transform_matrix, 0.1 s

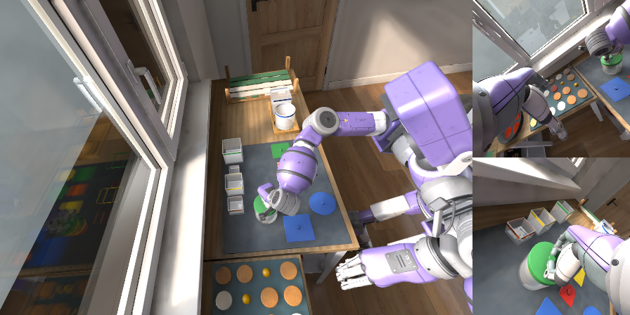R 600 -36 94, 2 -3 -100, 34 -94 3, 4, tips 18 33 106, 19 59 108, 6 45 63, -10 43 55. L 407 271 338, 0 0 -100, -100 0 0, 96, tips 15 12 123, 21 -106 124, 4 -106 125, -13 -107 122. Base. Camera 625 381 915, 8 -63 -77, -99 4 -13
right matrix: 0.939 0.342 0.023 0.600 0.343 -0.939 -0.026 -0.036 0.012 0.032 -0.999 0.094; gripper: 0.004; thumb: 0.018 0.033 0.106; index: 0.019 0.059 0.108; middle: 0.006 0.045 0.063; ring: -0.010 0.043 0.055
left matrix: 0.002 -1.000 -0.001 0.407 -1.000 -0.002 -0.001 0.271 0.001 0.001 -1.000 0.338; gripper: 0.096; thumb: 0.015 0.012 0.123; index: 0.021 -0.106 0.124; middle: 0.004 -0.106 0.125; ring: -0.013 -0.107 0.122
base: 0.000 0.000 0.000

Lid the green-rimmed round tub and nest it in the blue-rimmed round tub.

right matrix: 0.940 0.342 0.024 0.600 0.342 -0.939 -0.026 -0.037 0.013 0.032 -0.999 0.103; gripper: 0.000; thumb: 0.019 0.040 0.103; index: 0.020 0.050 0.103
left matrix: 0.002 -1.000 0.000 0.407 -1.000 -0.002 -0.001 0.271 0.001 0.000 -1.000 0.338
